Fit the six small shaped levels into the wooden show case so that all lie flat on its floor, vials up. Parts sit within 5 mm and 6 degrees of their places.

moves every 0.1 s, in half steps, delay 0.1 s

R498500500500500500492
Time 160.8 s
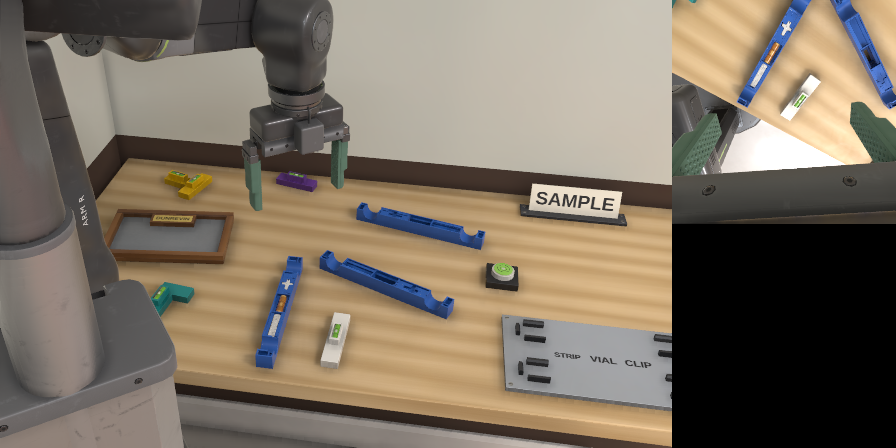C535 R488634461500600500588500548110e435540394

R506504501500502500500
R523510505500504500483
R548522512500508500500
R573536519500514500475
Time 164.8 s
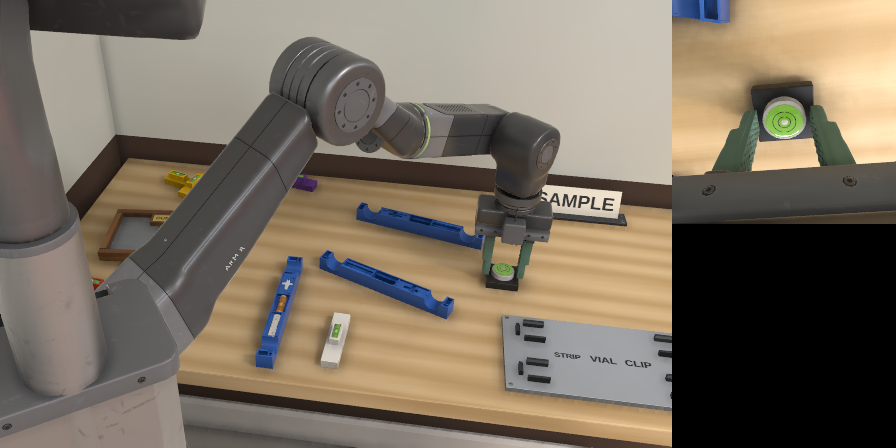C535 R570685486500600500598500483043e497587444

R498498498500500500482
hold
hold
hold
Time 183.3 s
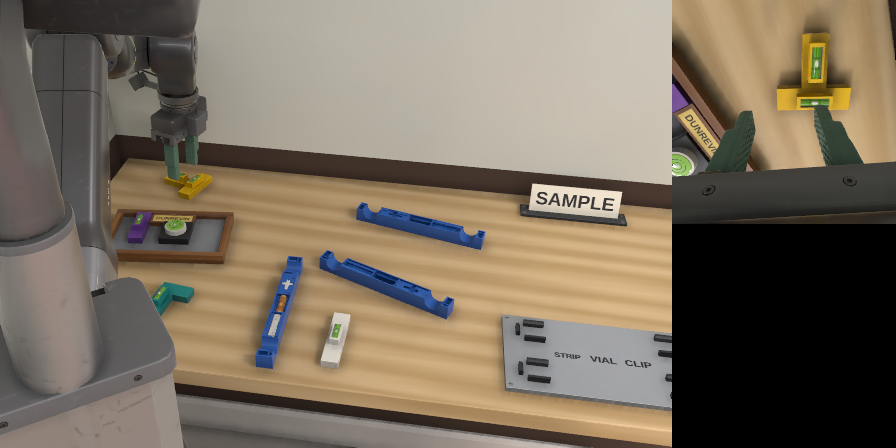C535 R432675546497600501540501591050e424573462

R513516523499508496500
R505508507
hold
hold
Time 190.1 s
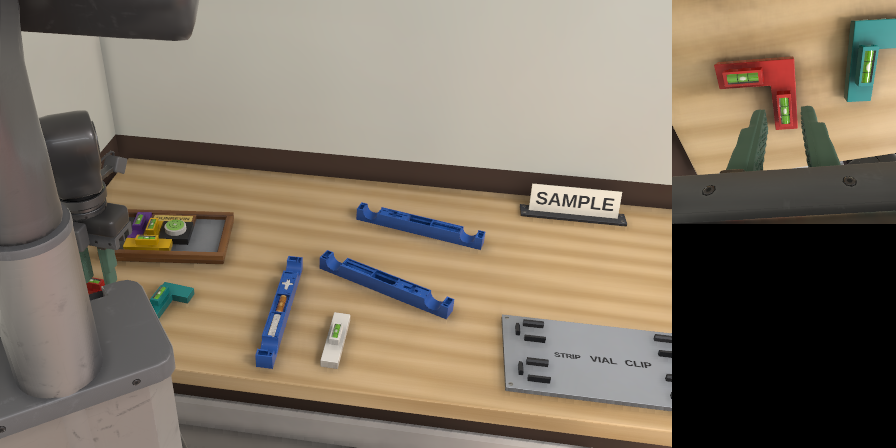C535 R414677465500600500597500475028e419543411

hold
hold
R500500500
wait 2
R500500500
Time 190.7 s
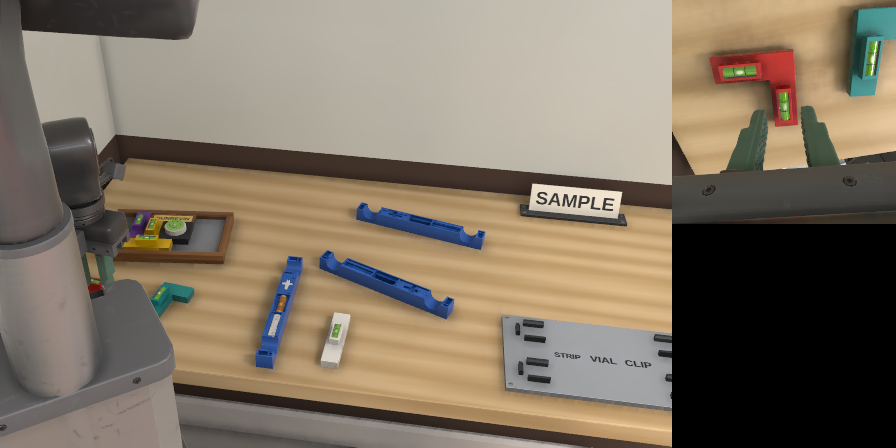C535 R413678464500600500597500475028e418543411

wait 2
R502510500
R502522498
R502528498500502500500
R500528500500502500493
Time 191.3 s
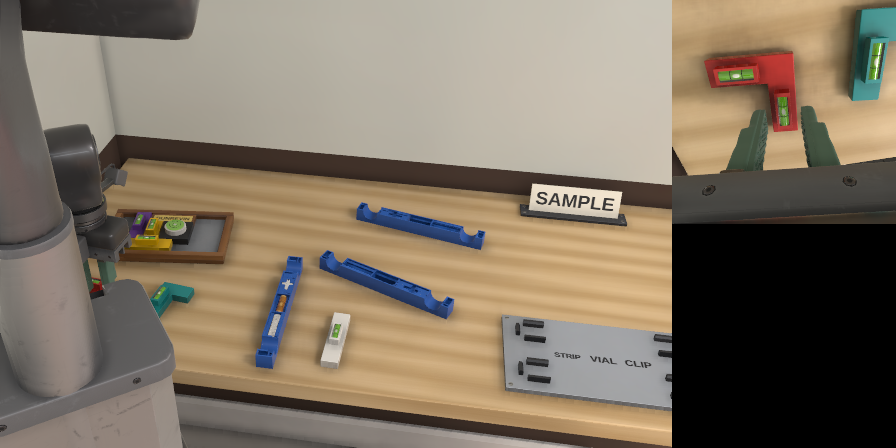C535 R413681464500600500597500475028e417544413

R500522500
R500516498
hold
hold
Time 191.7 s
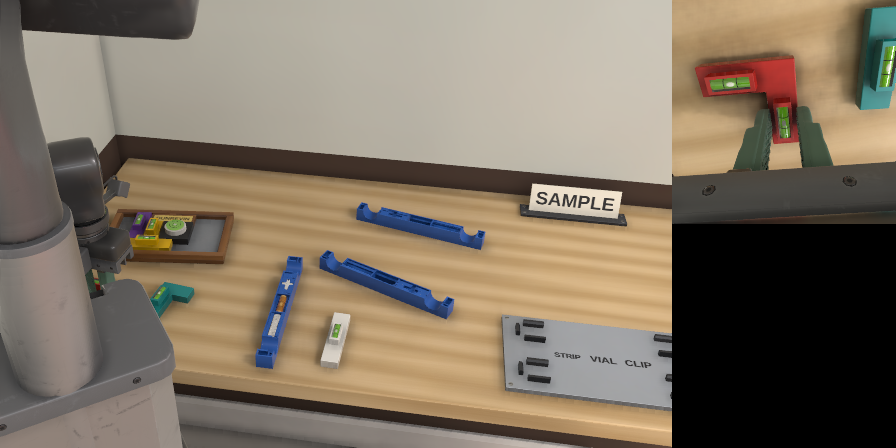C535 R413686464500600500597500474021e415546419

R500498500500500502479
hold
hold
R502500498
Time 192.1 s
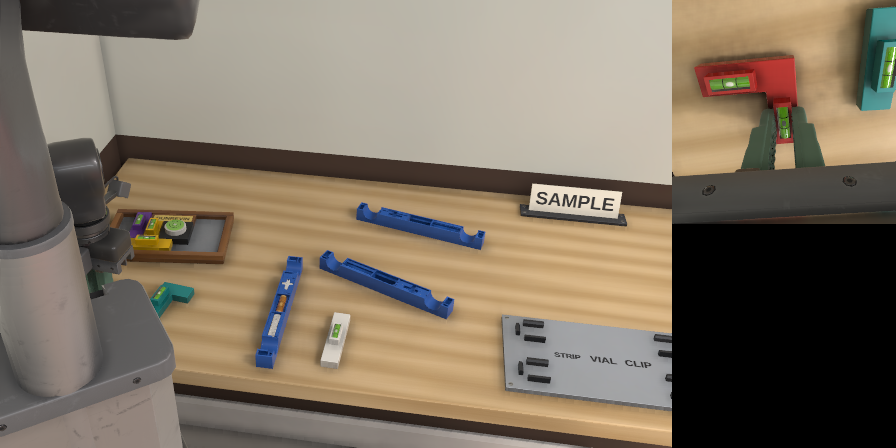C535 R413685464499600500597500474013e415546419

hold
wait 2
R500484498
R502464502500504500500
R512442517502524500500
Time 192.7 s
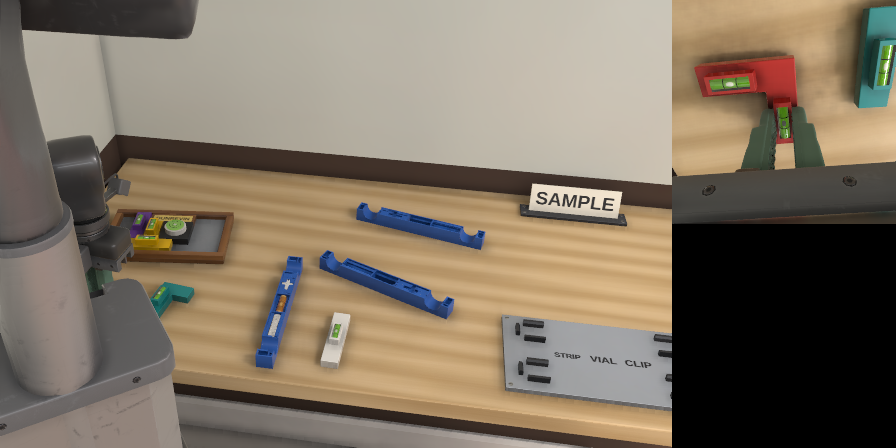C535 R414683464499600500596500474013e416546418

R525430535500546500500
R541442555500566500500
R553466570500578498500
R558486575500582498500
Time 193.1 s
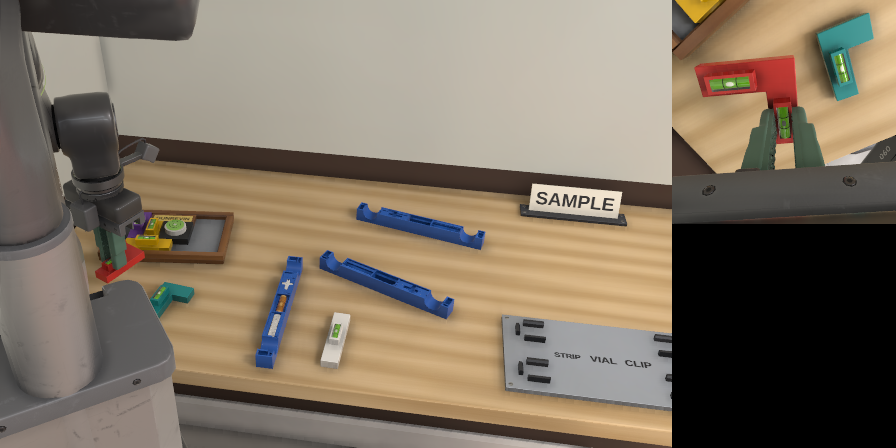C535 R420671473499600500579501439013e421543411

R556498575500582500500
R556502575500582500500
R556506575502578498500
R551514568502564498500
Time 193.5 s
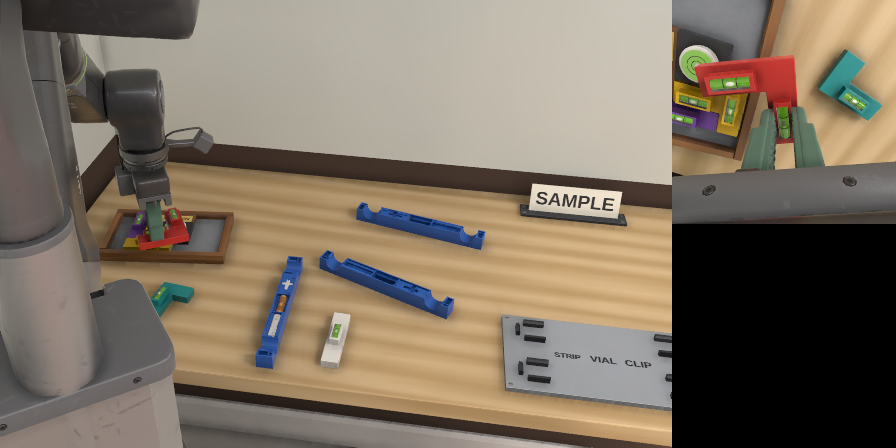C535 R433670490499600499530500404013e424546422

R541520555502550500500
R526522533500530500500
R512522513500514500500
hold
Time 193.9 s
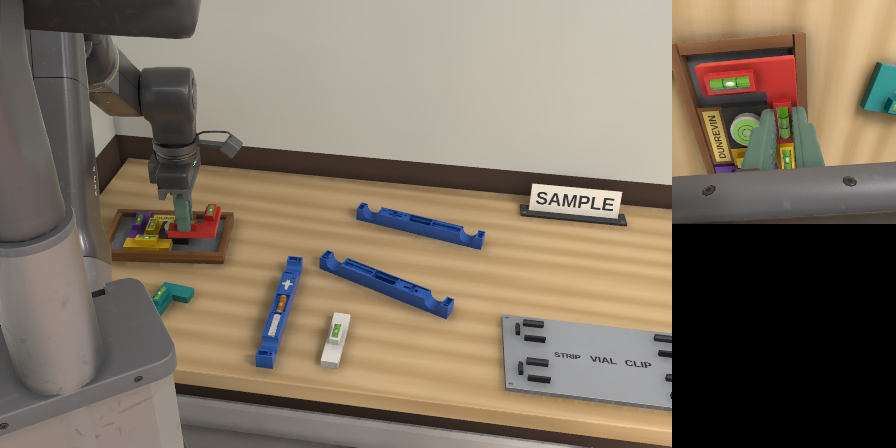C535 R441675500500600499498499400013e427552434

hold
hold
R500500498
hold
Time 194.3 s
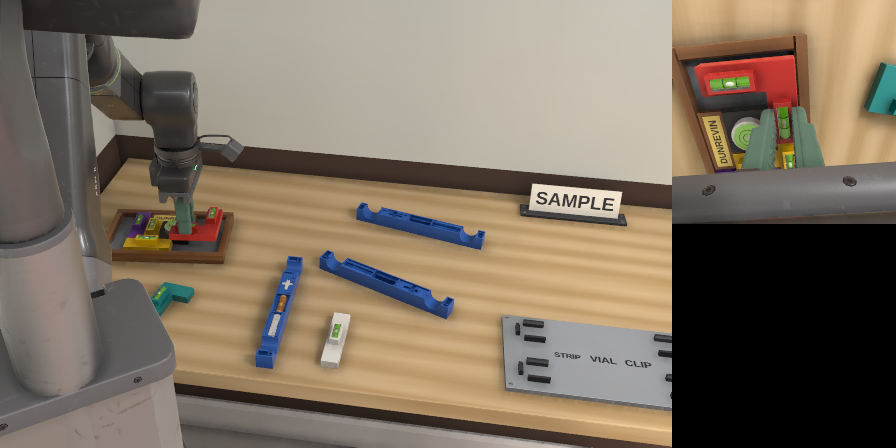C535 R441676500500600500497500400013e427552435

R498504498
R498510498
R498516498
R500518498
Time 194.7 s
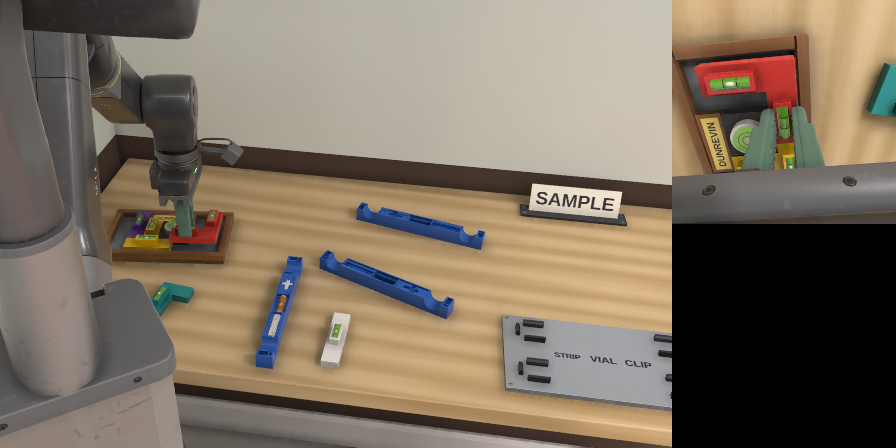C535 R440678500500600500497500400013e427553436

R500520498
R500520498
R500514498
R500508498
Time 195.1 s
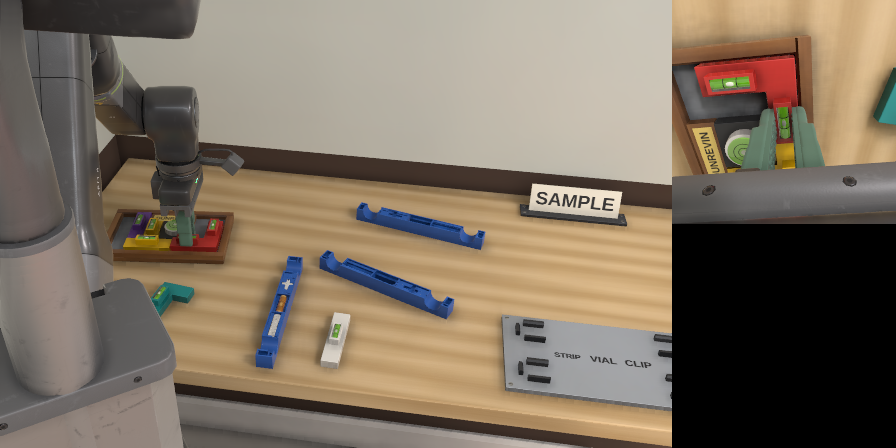C535 R440682500500600499497499400013e427555440

R500504498
hold
hold
R500502498502500500510
R500502498502500500506
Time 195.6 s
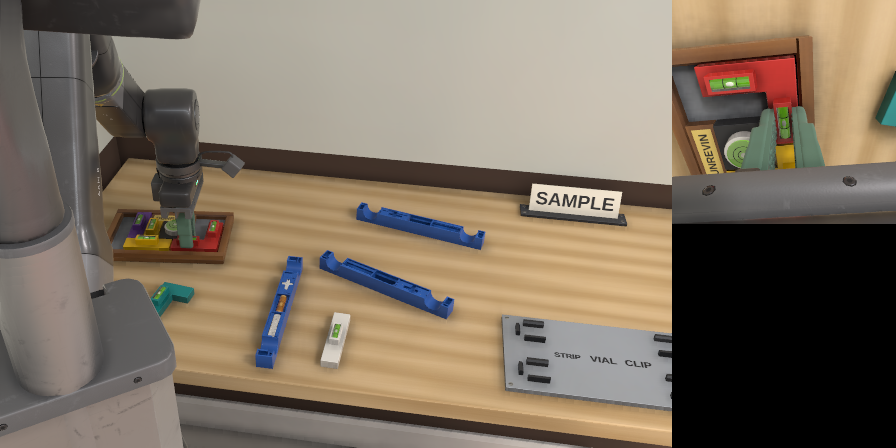C535 R440683500500600500497500400013e427555440

hold
hold
hold
hold
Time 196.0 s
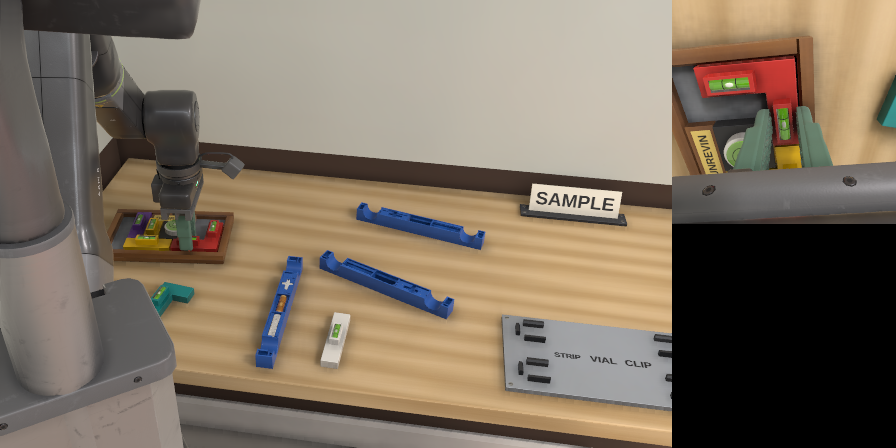C535 R440683500500600500497500400019e427555440

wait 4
R499496496
hold
hold
hold
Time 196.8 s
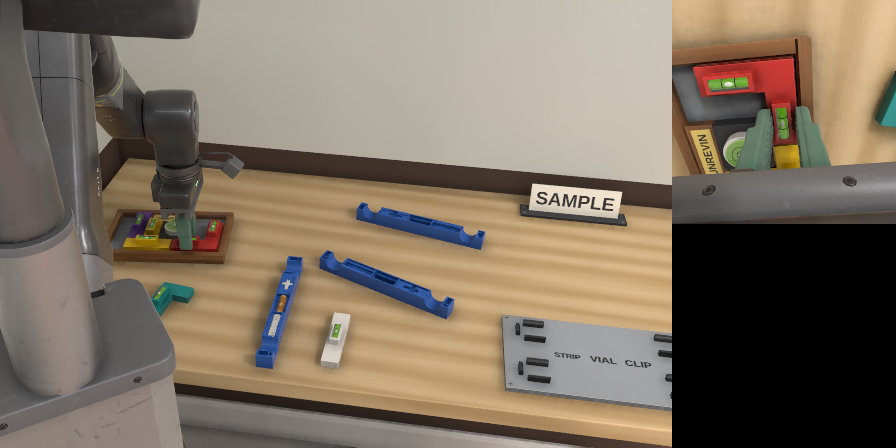C535 R440683500500600500497500400019e427555440

R500484498
R499470492
R493458465500508500500
R488458435500516500531
R482470408500522500500
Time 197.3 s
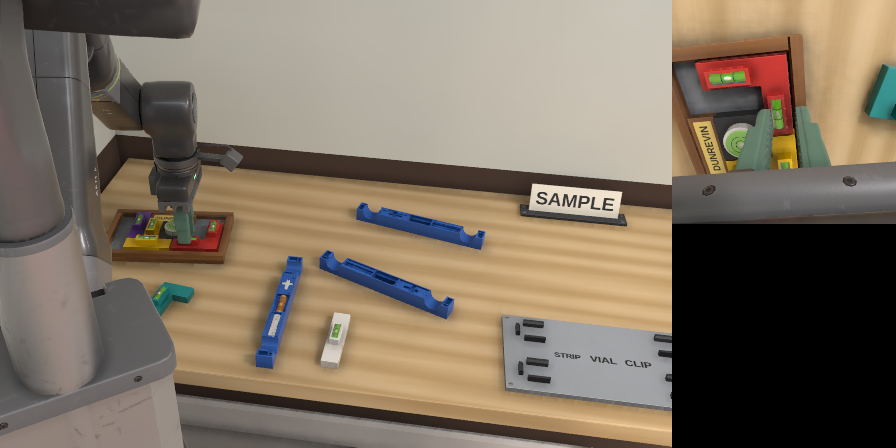C535 R440678497500600500495500400019e427552434

R480488394500524500500
R483502397500522500500
R485510413498520500500
R491516443498514500500
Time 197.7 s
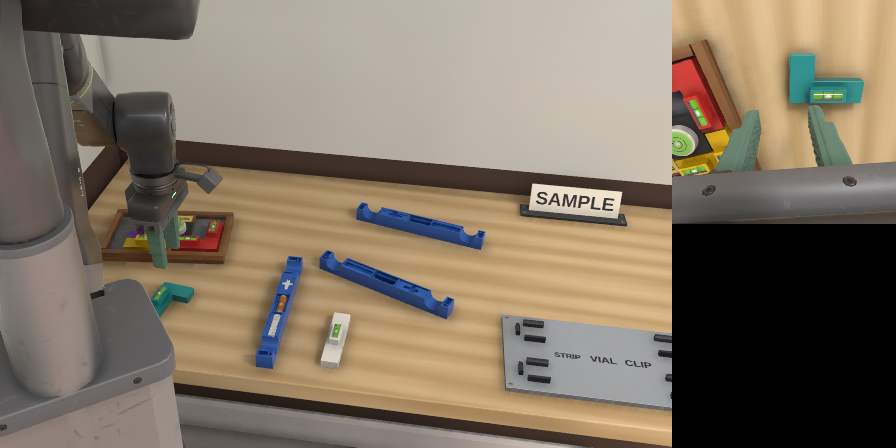C535 R436674476500600501479501402050e426545418

R494518469
R498512488500502500500
R499504496
hold
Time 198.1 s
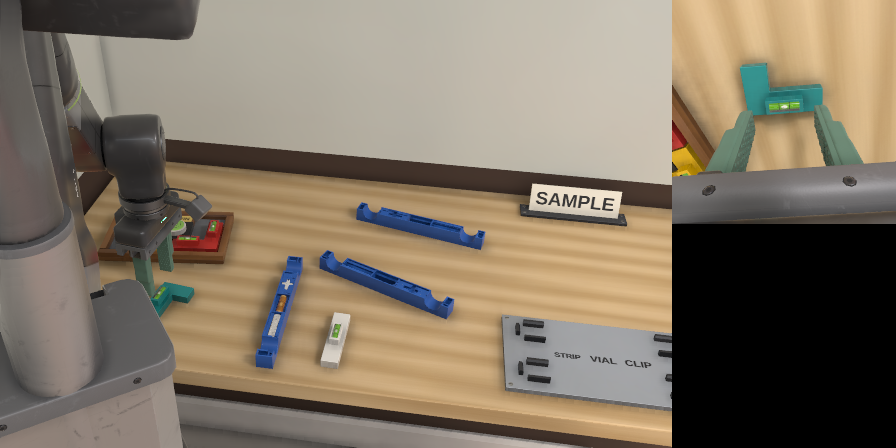C535 R435678468500600500472500404050e426544415

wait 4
R500500500
hold
hold
hold
R500510498
R498520498
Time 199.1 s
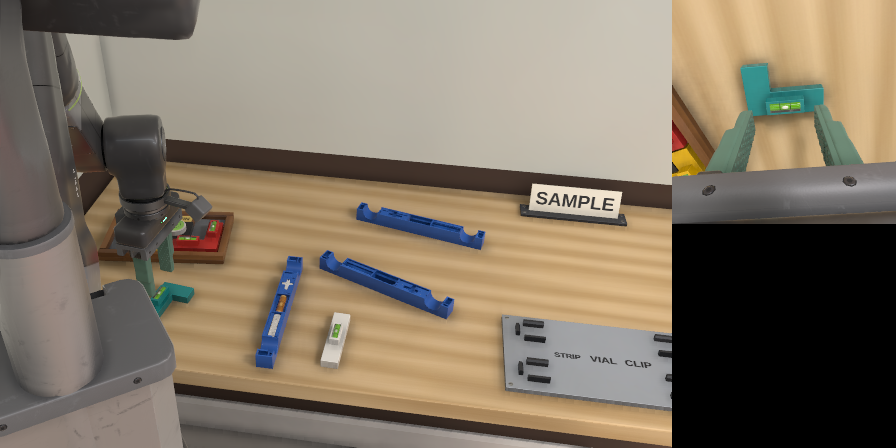C535 R435678468500600500472500404050e426544415

R498526498
R500528498500500500493
R500522498
R500516498
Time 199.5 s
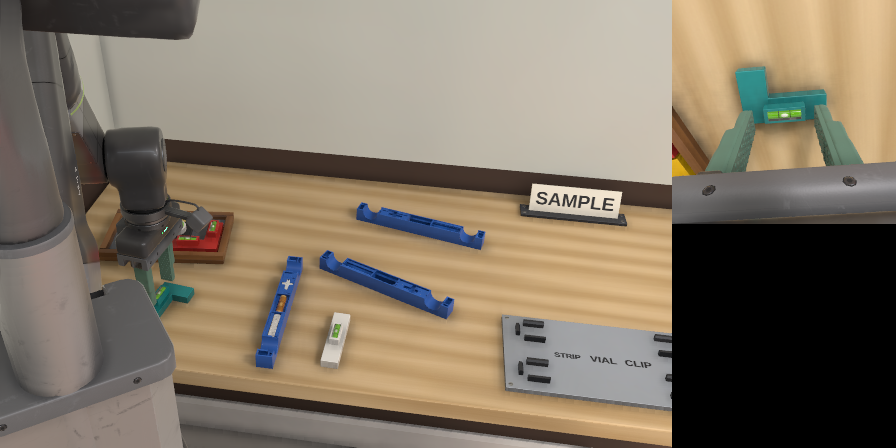C535 R435683468500600500472500404050e425546421

hold
hold
hold
R500500498500500500483
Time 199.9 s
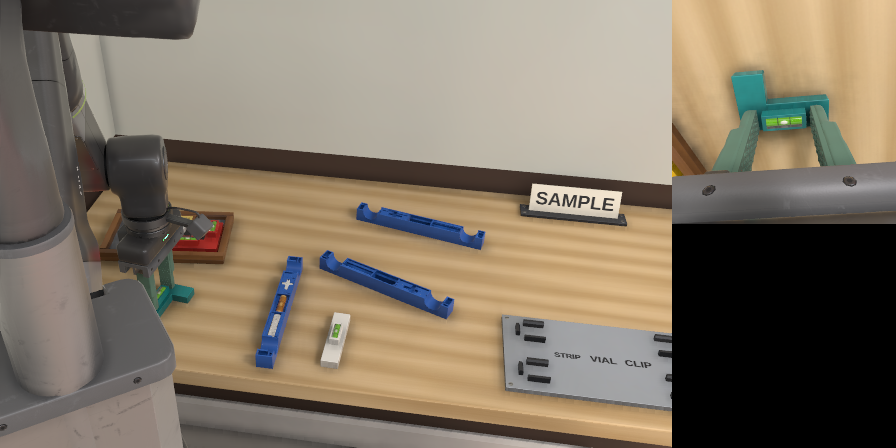C535 R435685468500600500472500404043e424547423

hold
hold
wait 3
R500486500
R500468502
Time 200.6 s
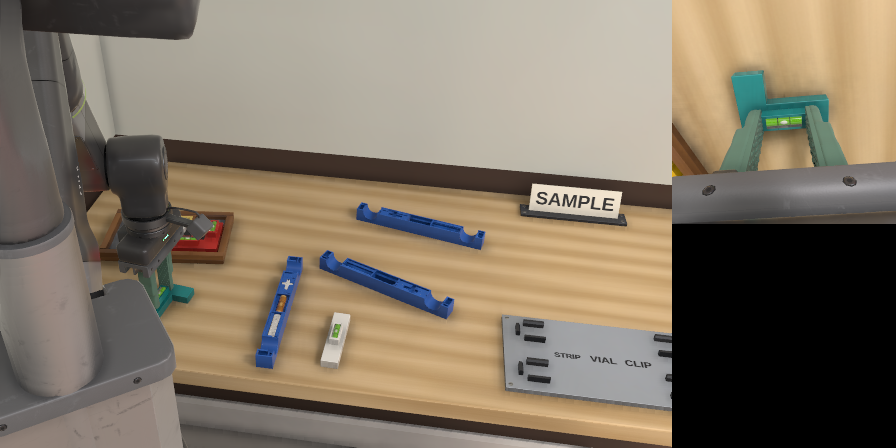C535 R435685468500600500472500404035e424547423

R502446514500496500500
R506432531500492500500
R512442563500488500500
R518462590500484500500
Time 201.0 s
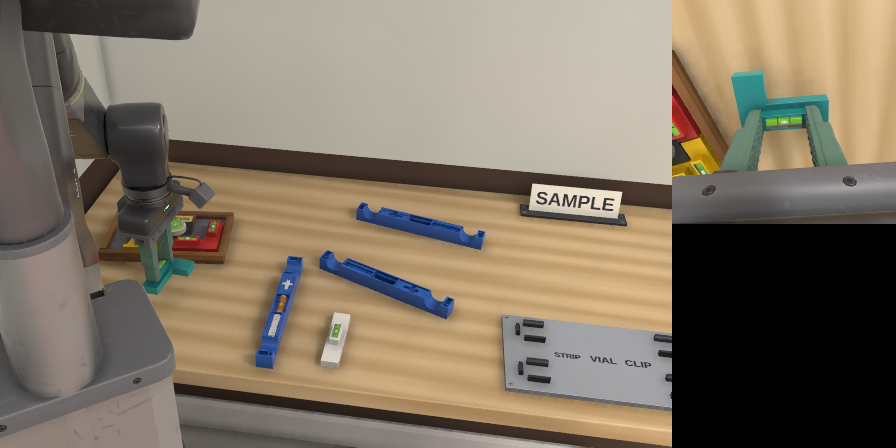C535 R436673473500600500476500403035e426544415

R520482608500482500500
R520494610500482500500
R520502606502482500500
R519506598502484500500
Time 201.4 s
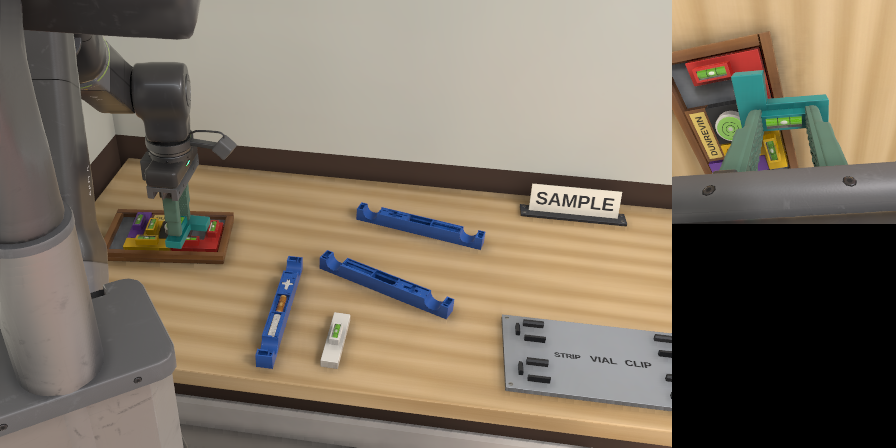C535 R440670496499600499489499401035e427548427

R514514581502488500500
R512520561502492500500
R506522533
R502520512502498500500
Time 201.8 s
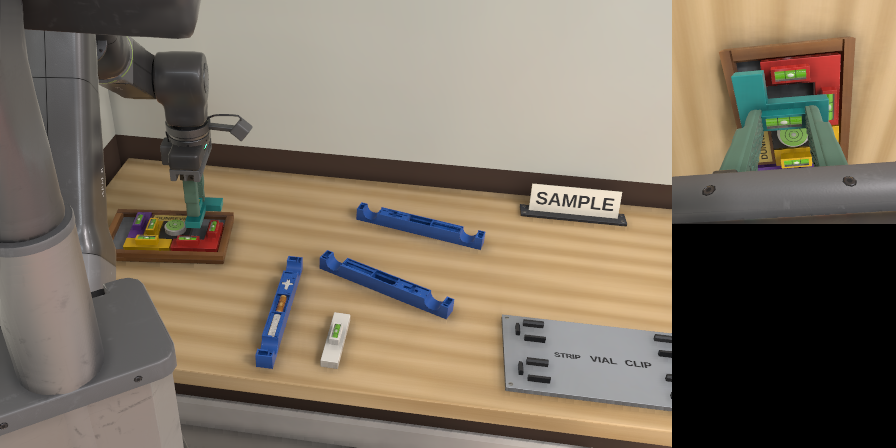C535 R443674513499600500497500400035e429556441

hold
hold
hold
R500500498
hold
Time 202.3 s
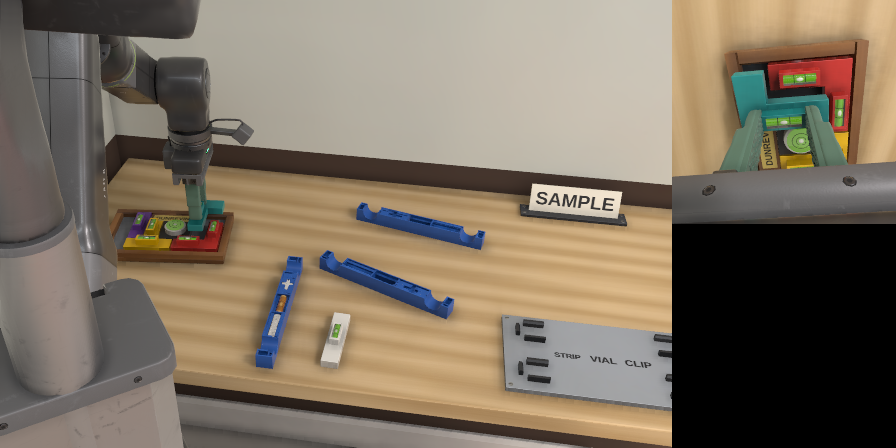C535 R443676513500600500498500400035e429557444

R500504498
R499510496
R499516496
R499518496
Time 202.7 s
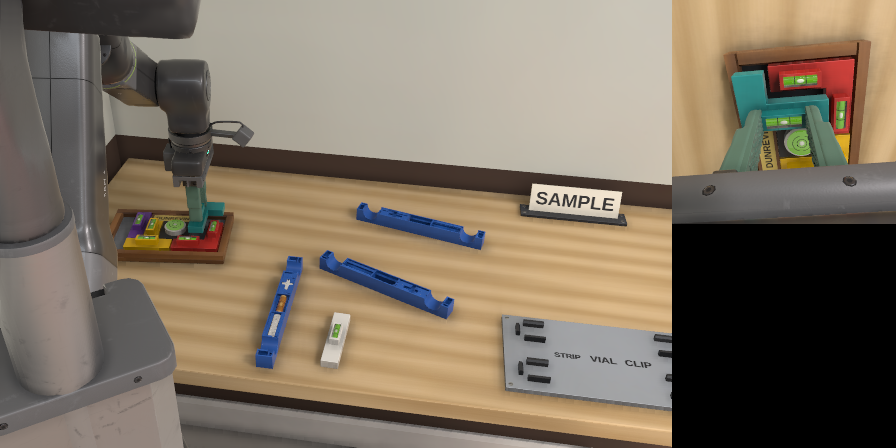C535 R443677513500600500498500400035e429558444

R500520498
R500518498
R500514498
R498510498
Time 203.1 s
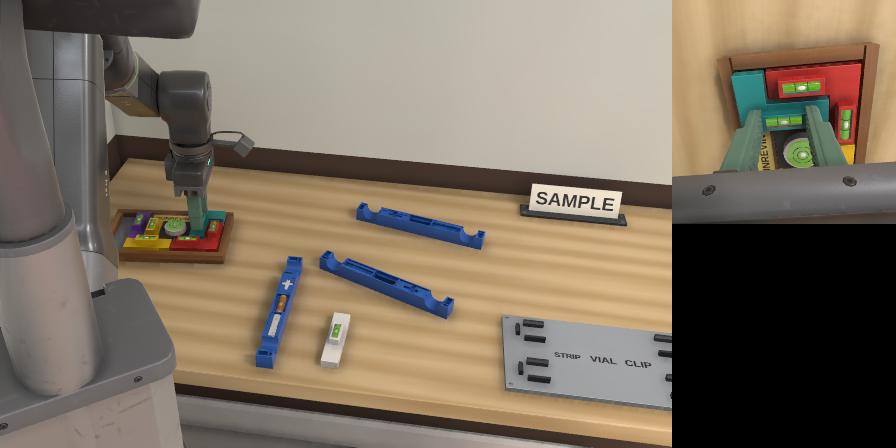C535 R443682513499600500498500400035e429559447

R498504498
hold
R500502498500500500500
hold
R500502498500500500510
R500502498500500500506
hold
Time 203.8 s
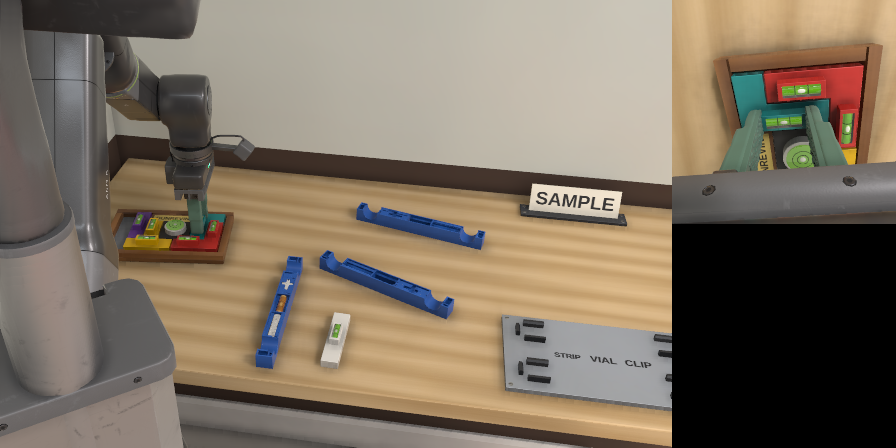C535 R443683513500600500498500400035e429560448

hold
hold
hold
hold
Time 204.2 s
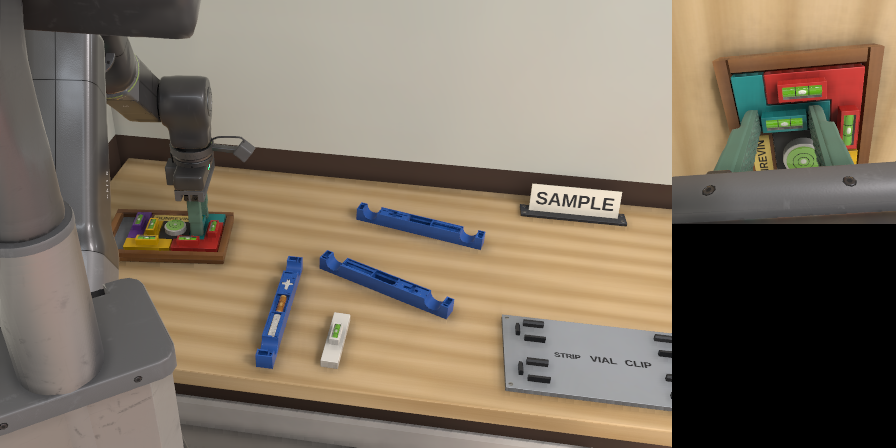C535 R443683513500600500498500400041e429560448

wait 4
R498496496
hold
hold
hold
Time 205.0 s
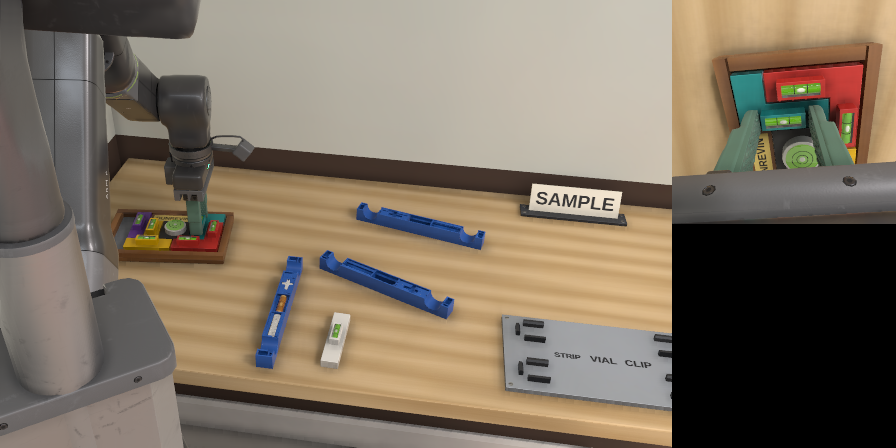C535 R443683513500600500498500400041e428560448

R502482498
R505466491
R526458468500502502500
R551460443501504504509
R571472422501504504500
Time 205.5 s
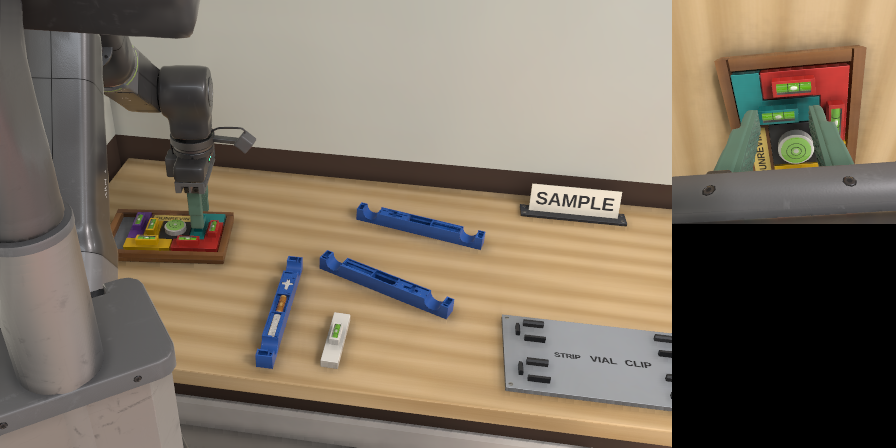C535 R445678510499600500498500400041e430557443

R578488413501506504500
R579496409499508506500
R581498409499506508500
R581498409501506508500
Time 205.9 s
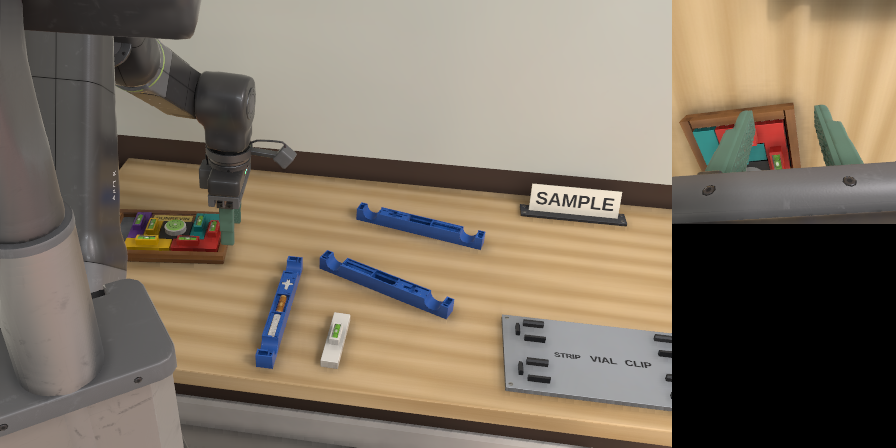C535 R462674493495600501493500400050e438551432

R581500411501508506500
R581500411499508506500
R581498411499508506500
R581498411501508506500
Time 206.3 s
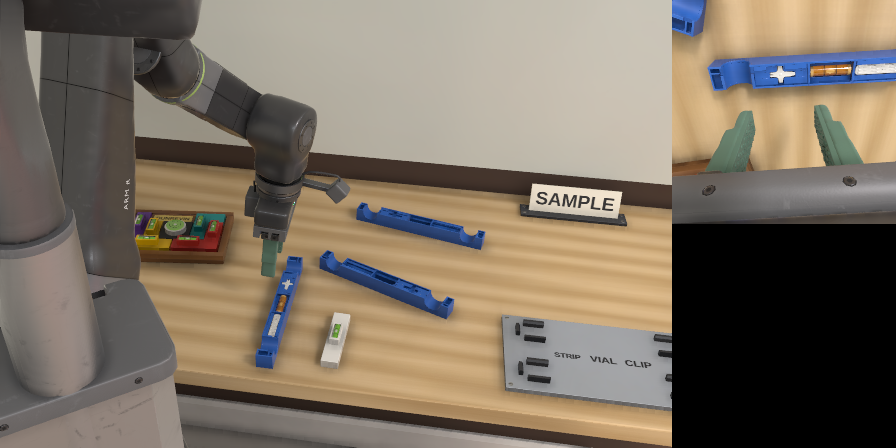C535 R479674474489599502488500401050e447548423

R579502411501506506500
R572506420501504504500
R562510432498504502500
R542514452
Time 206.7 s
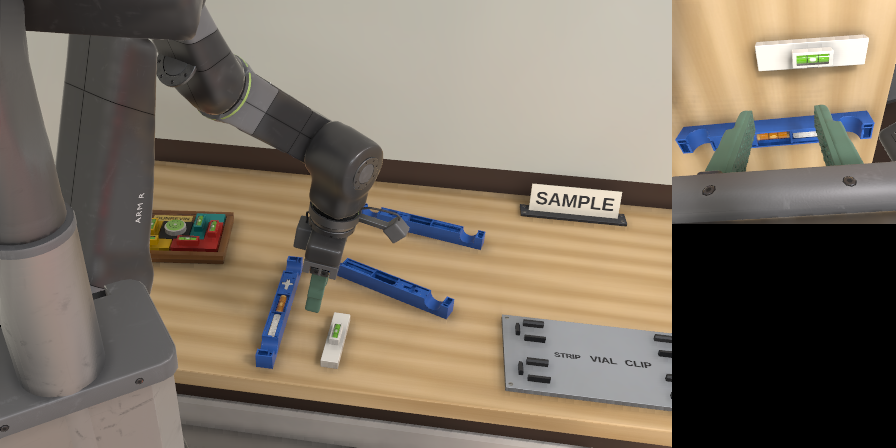C535 R497675455484599504483501401050e456547416

R525516473498502500500
R511512489
R502504498500500500500
hold
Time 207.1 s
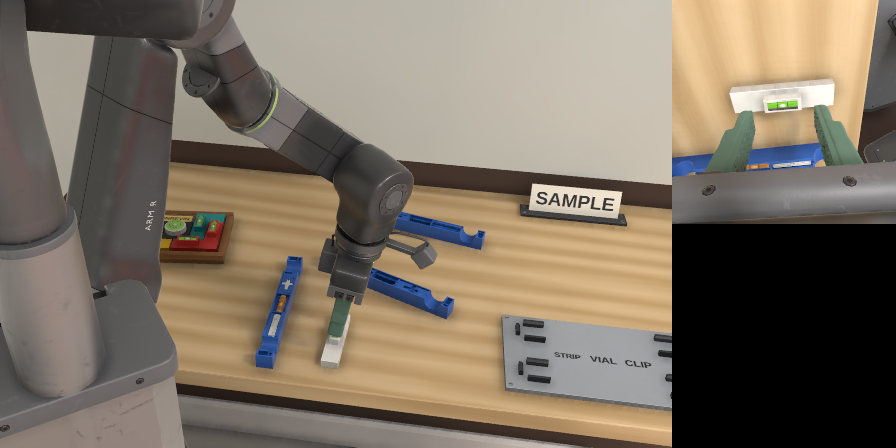C535 R503678448483598503481500402050e461549416

hold
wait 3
R498500502
hold
hold
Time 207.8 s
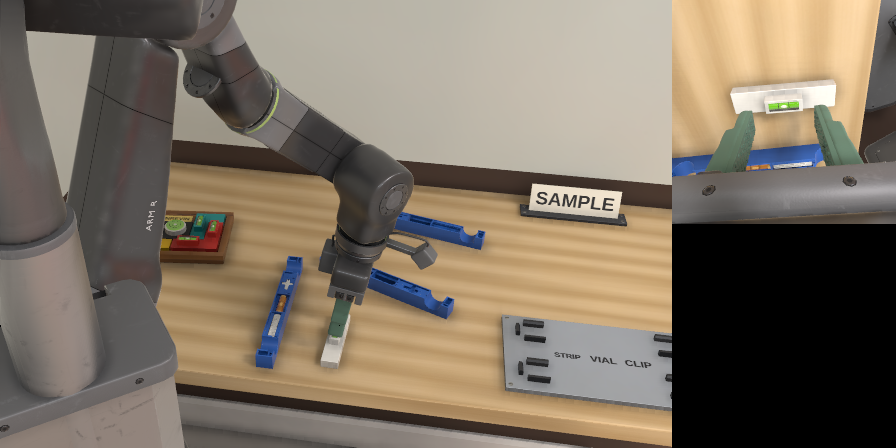C535 R503678448483598503481500402050e461549416

hold
R494508499
R490520499
R490526501
R494526501500500500493
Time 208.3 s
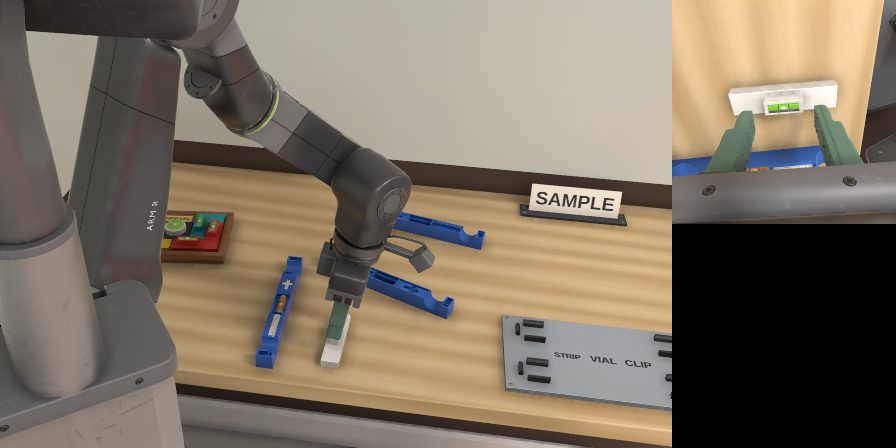C535 R502680448483598503481500402050e462550417

R496522499
R498516498
hold
hold
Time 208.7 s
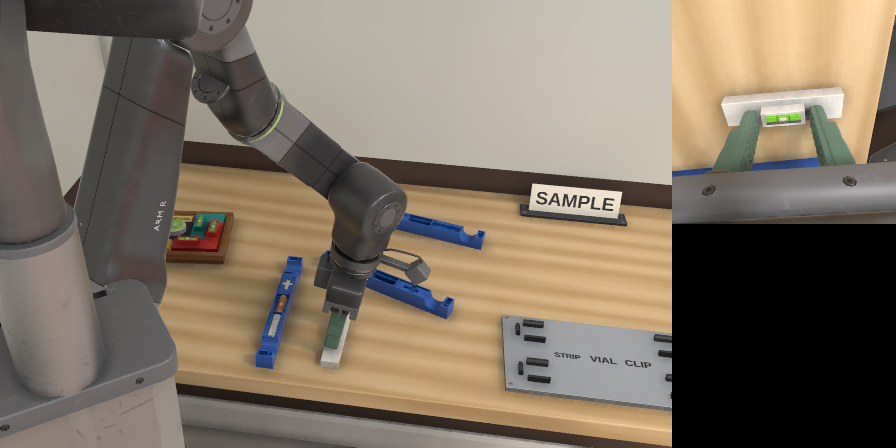C535 R502685448483598503482500402043e464551420

R498498500500500500483
hold
hold
hold
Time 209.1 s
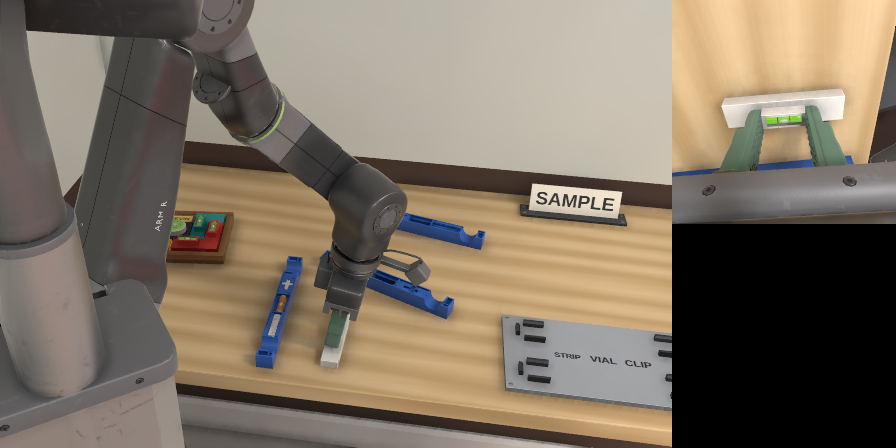C535 R502685449483598503482500402035e464551420

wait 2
R500482498
R496460501
R477438513
R453430528500498500500
R426446548500496500500
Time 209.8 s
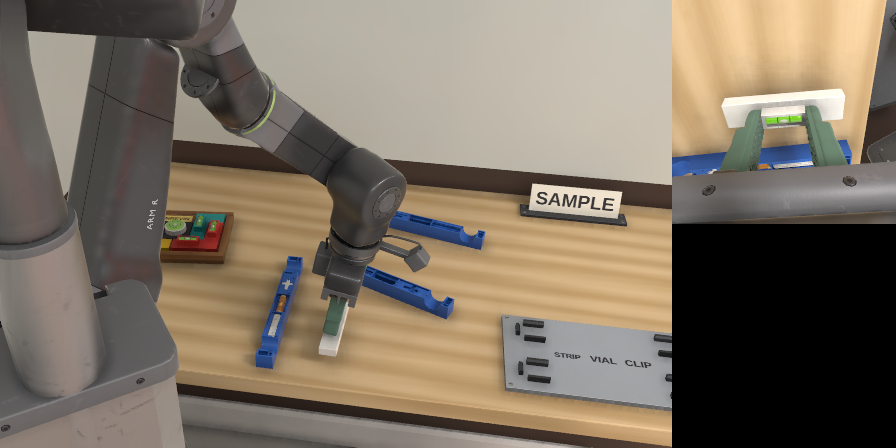C535 R500677450483598503481500402035e459548416

R407470562500494500500
R396488570500494500500
R394496570500494502500
R394500570502494502500
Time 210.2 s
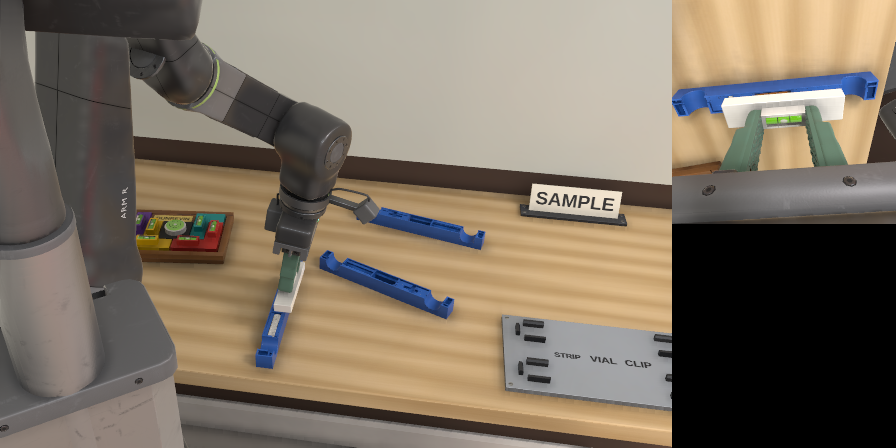C535 R482669462484599502485499401035e447545414

R394500570502496502500
R394500568502494502500
R394500568500494502500
R394500570500494500500
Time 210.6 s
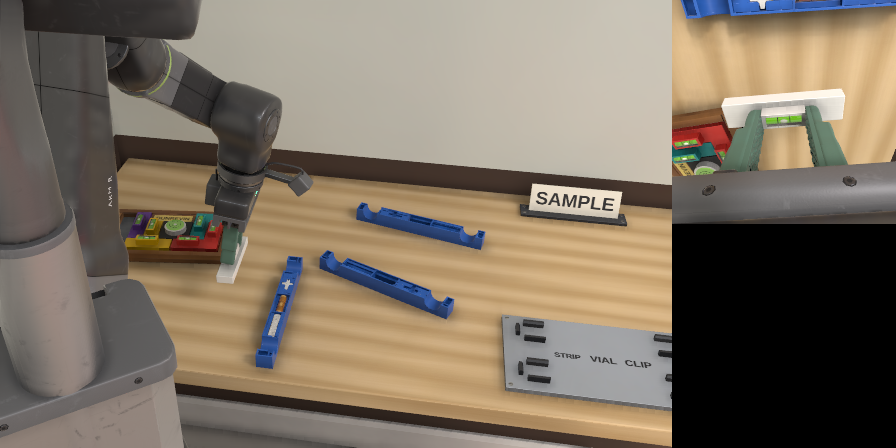C535 R459669477483599502489500401035e438545418

R394500570500494500500
R394500570502494502500
R394500570502496502500
R396502570500496502500
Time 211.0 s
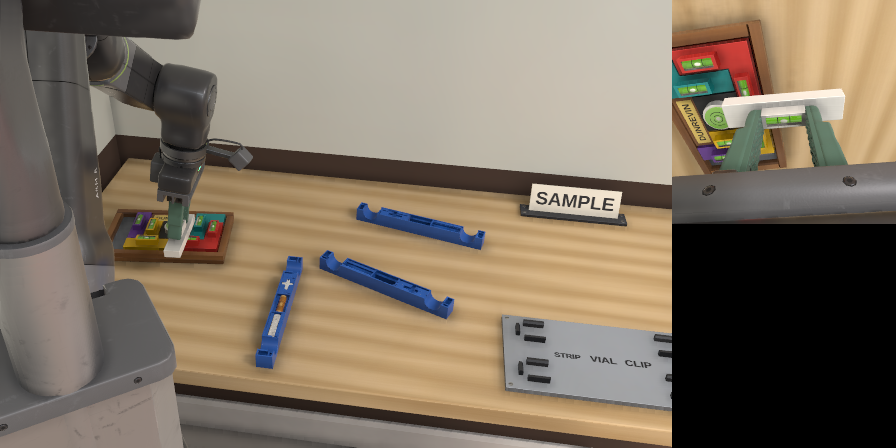C535 R436669492483599500494499400035e430548426

R400506567500496502500
R415514557502496502500
R433520545
R459524527
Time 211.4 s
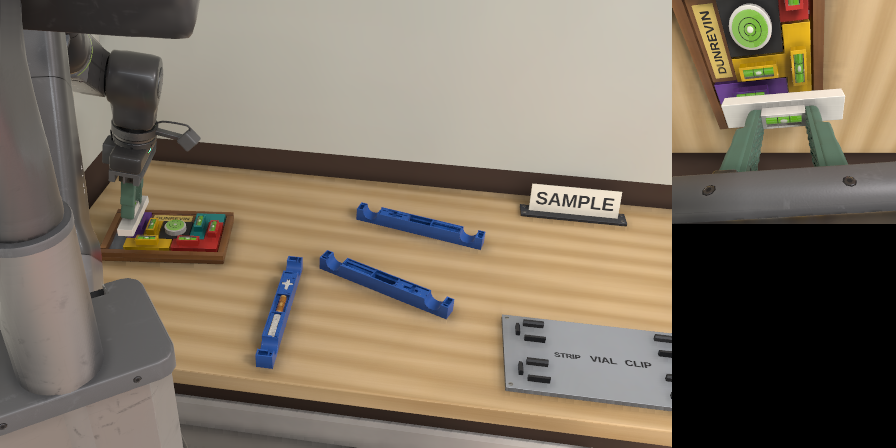C535 R415671506483599500497500400035e421553435

R481524512500498500500
R496514502
R500504500
R500500498
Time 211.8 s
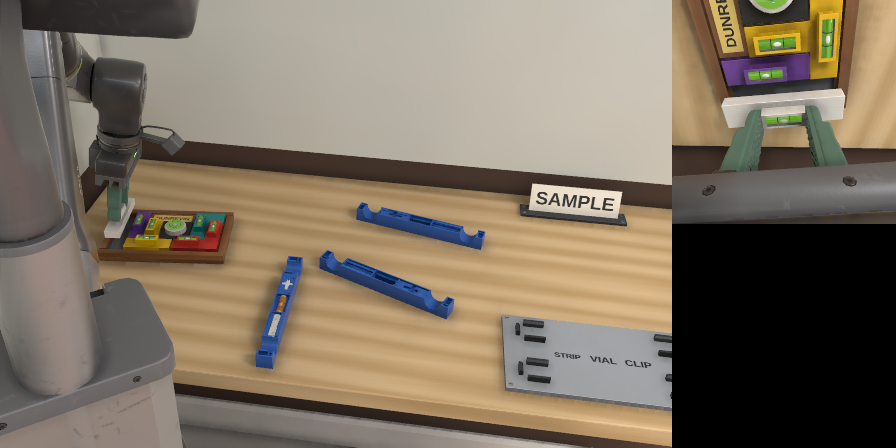C535 R410675510483599500498500400035e418556440

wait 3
R502498498
R501498496
hold
hold
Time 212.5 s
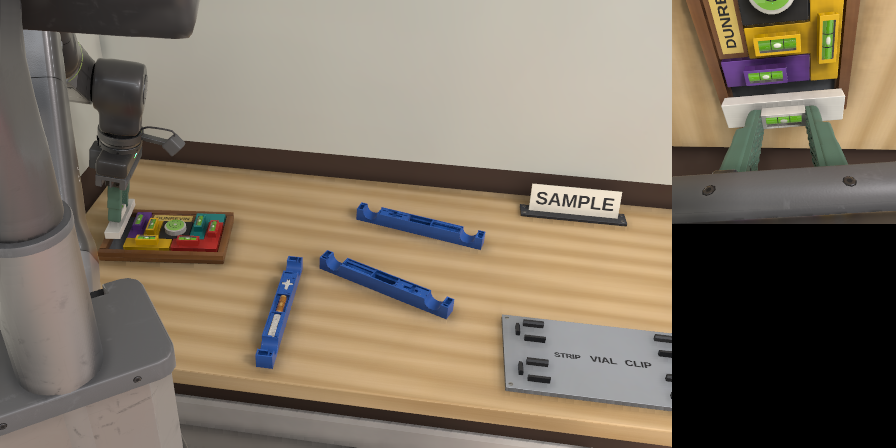C535 R410676510483599500498500400035e418556440

hold
R502504498
R502510500
R502516500
R500518498
